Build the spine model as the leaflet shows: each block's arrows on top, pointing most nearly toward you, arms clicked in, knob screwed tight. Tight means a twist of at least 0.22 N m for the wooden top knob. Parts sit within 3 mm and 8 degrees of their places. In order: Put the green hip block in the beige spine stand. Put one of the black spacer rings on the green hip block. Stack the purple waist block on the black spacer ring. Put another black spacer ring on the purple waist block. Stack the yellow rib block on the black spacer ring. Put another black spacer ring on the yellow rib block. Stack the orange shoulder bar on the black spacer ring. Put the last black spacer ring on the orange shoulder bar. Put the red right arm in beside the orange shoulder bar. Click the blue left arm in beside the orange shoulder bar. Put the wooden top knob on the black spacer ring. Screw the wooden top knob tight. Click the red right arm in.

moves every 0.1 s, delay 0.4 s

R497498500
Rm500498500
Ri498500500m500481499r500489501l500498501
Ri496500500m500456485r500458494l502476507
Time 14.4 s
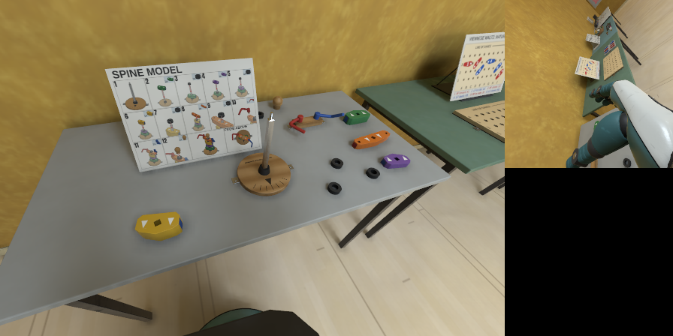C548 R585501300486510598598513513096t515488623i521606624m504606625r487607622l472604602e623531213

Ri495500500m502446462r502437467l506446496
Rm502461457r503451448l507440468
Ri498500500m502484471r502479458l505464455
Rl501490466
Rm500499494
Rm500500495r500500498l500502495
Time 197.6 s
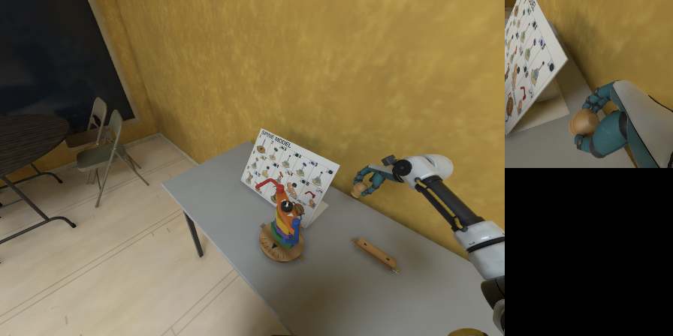C538 R601626380465594500500500600038t515520624i524573626m507573625r490542556l478542551e612589275

R474473497498487508500
R480479497498490506500
R485483498498492504500
R490489498499495503500
hold
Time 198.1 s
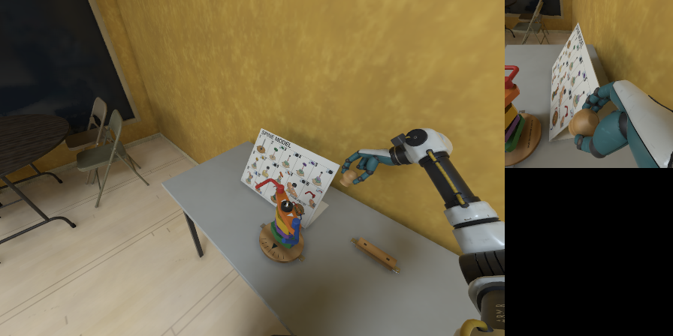C538 R585610378452586485471500596038t515520624i524573626m507573625r490542556l478542551e606588285

R499497498
R500497498500500500500
hold
R499498499
B493498500
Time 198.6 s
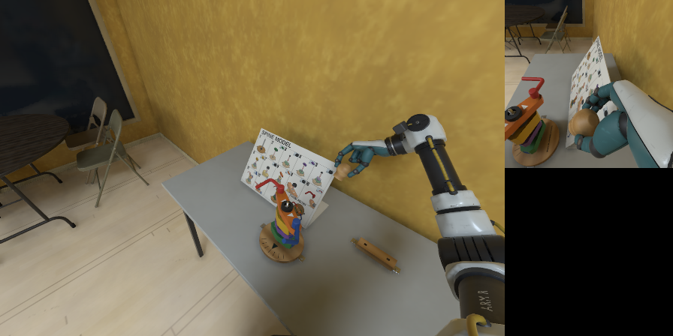C538 R578603377448582477460500592038t515520624i524573626m507573625r490542556l478542551e602588291

B481496500
B468493500
B458490499
B452489499
B449488500
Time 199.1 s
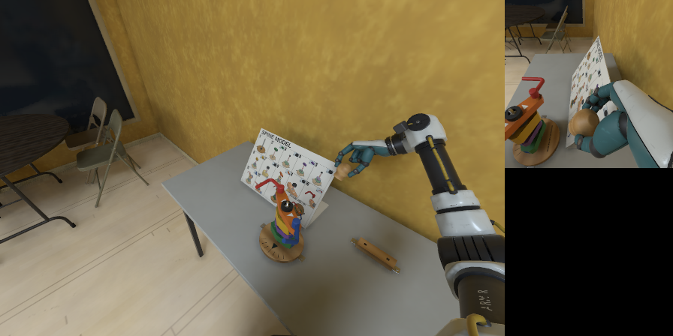C539 R579603377448582477460500592038t515520624i524573626m507573625r490542556l478542551e602588290

B451489500
B457490499
B466492499
B479495500
hold
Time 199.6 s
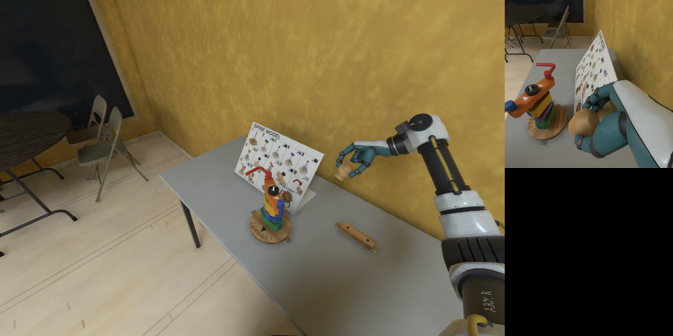C538 R579603377448582478460499592038t515520624i524573626m507573625r490542556l478542551e602588291

hold
hold
hold
hold
hold
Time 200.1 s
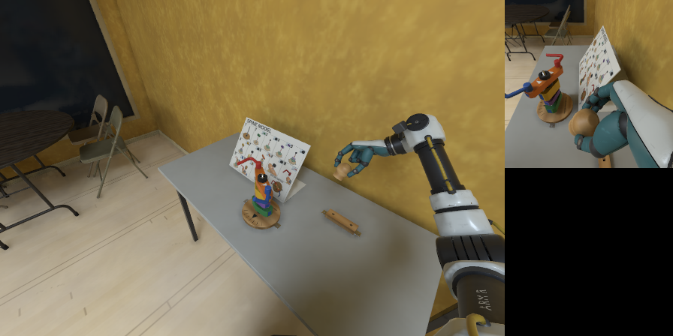C538 R578603379448582478460499592038t515520624i524573626m507573625r490542556l478542551e600589294

hold
hold
hold
hold
hold
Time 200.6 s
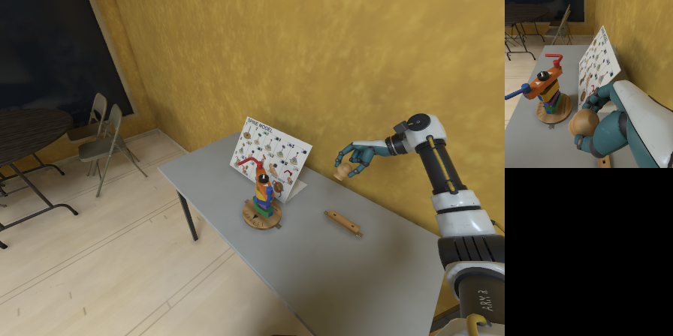C538 R579603377448582477460500592038t515520624i524573626m507573625r490542556l478542551e602588291

R495504503503496498500
R489510509506492497500
R480514514508488496500
R474515516509486494500
R469513515509484494500
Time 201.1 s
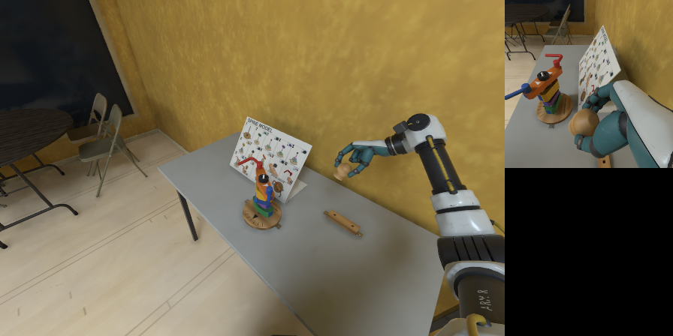C538 R579603378448582477460500592038t515520624i524573626m507573625r490542556l478542551e602588291

R466510513509484494500
R464507511509483494500
R464505510508483494500
R463503509508483494500
R462501508508483494500
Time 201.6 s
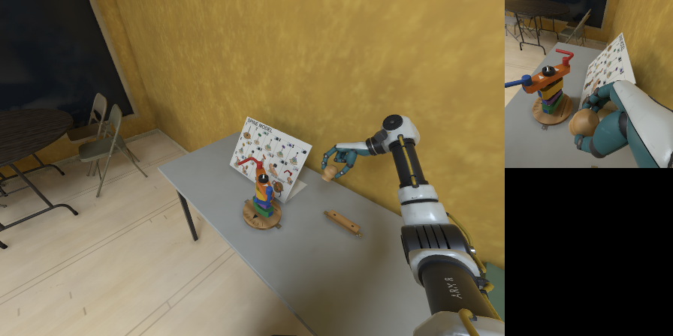C538 R569611385459589479442492581038t515520624i524573626m507573625r490542556l478542551e588593301

R461498506507483494500
R461496505507483495500
R461494503507483495500
R461493502507483495500
R461491500507482494500
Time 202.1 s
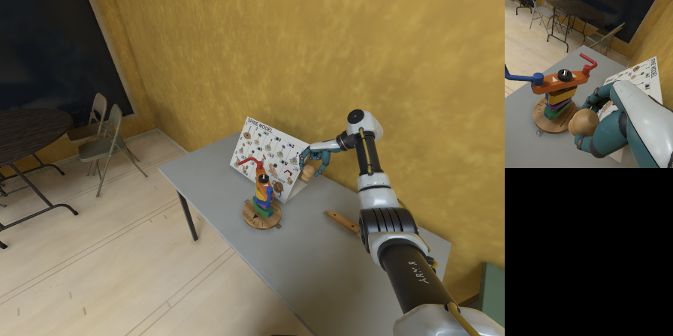C538 R552615390474595482420489558038t515520624i524573626m507573625r490542556l478542551e571592312

R462490499507482494500
R463489498507482495500
R464488497506483495500
R467489496506484495500
R471490496505486496500
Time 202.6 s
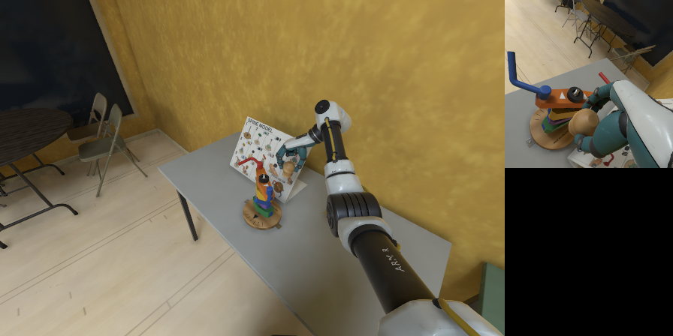C538 R533613393488598487405492530038t515520624i524573626m507573625r490542556l478542551e554587319

R477494495504488497500
R483498496503492498500
R491500497502495499500
R496499498
R499498498500500500500t502514497i499492498m500494499r500501500
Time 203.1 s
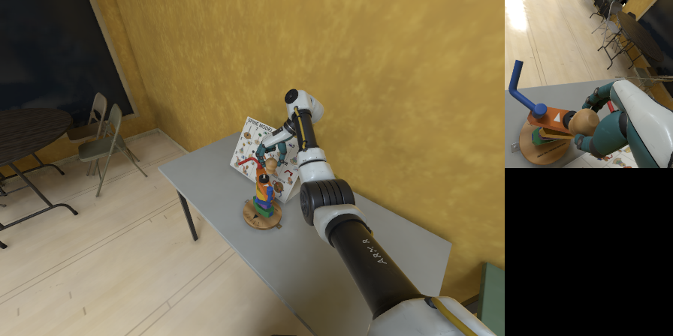C538 R517609393499600496400499501038t515520624i524573626m507573625r490542556l478542551e539581322

hold
hold
R499504497501500500500
R499509496
R499511496501500501500
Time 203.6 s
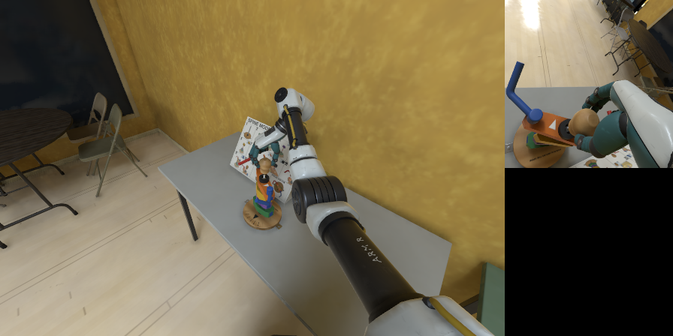C538 R513609392501600499400501493038t515520624i524572626m507573625r490542556l478542551e536580322

R499508498
R500508498
R500508498500501499500
R500508499500506499500
R499508500499513500500
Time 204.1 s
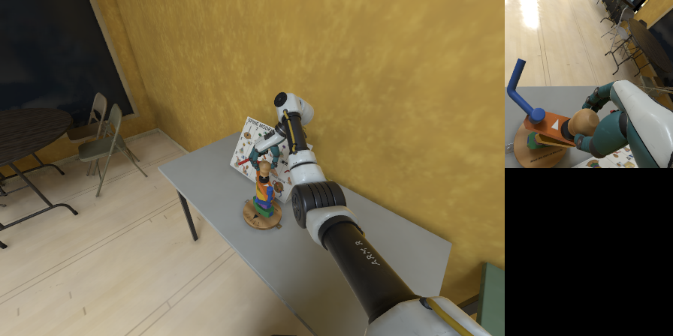C538 R513612392500600499400500493038t516520624i524572625m507573626r490543556l478542551e536583321

R500508500499523500500
R499502500500533500500
R498499497500543499500
R498499497500550499500
R498499498500554500500
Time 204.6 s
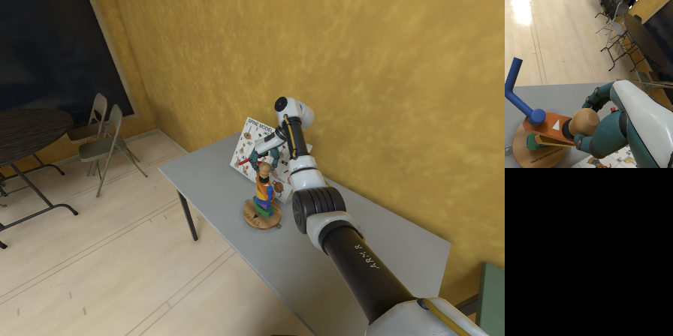C538 R513615392500600500400500501039t516519624i524572625m507573625r490543556l478542551e537587320

R498499499500554500500
R499499499500555499500
R499499500500555499500
R499499499500555499500
R499499499500555499500
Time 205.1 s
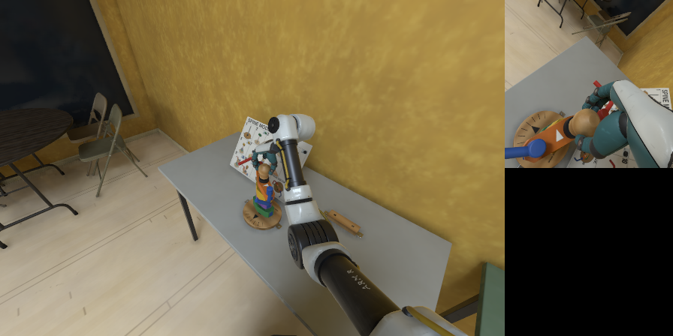C538 R512615392500600499427500568039t514519624i524572625m507573626r490543556l478542551e534605309

R499499500500555498500
R499499500500555498500
R500499500500555499500
R500499500500554499500
R500499499500549499500
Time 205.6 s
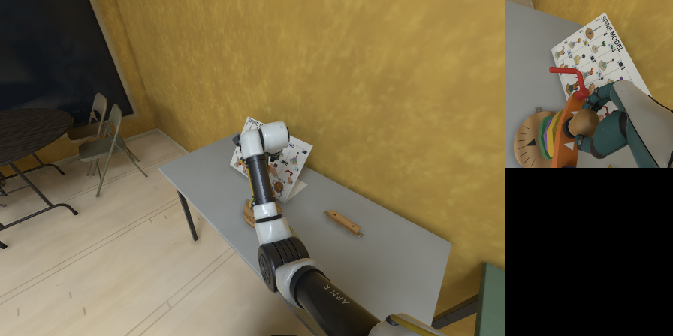C538 R513615393499600500513501599039t515519624i524572625m507573626r490543556l478542551e517608302

R500499499500544499500
R500499499500538500500
R500499499500530500500
R500499499500523500500
R500499500500520500500t504515498i498494499
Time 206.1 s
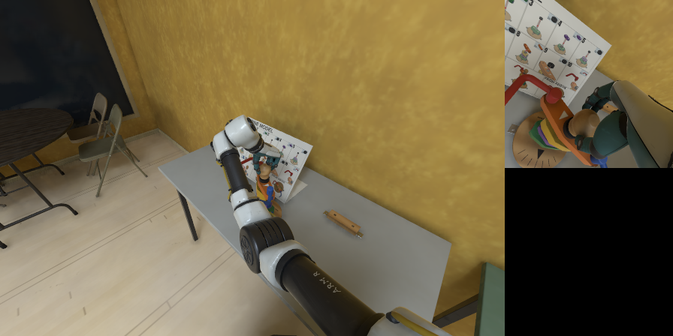C538 R513615393500600500587500550039t515519624i524572625m507573626r490543556l478542551e508595307

R500499499500516500500
R500499498500510500500
hold
R500499499
hold
